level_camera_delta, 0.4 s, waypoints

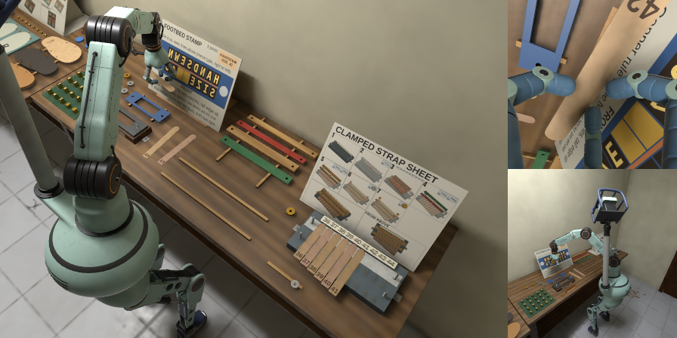R -364 1010 1235, 1 100 1, 72 -1 70, 30, tips 0 -26 133, 18 12 132, -18 12 132. Base. Camera 1954, 0 79 61, 100 0 0

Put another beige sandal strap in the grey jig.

R500500501500500500486t500503498i500497499m500497500 B501433500
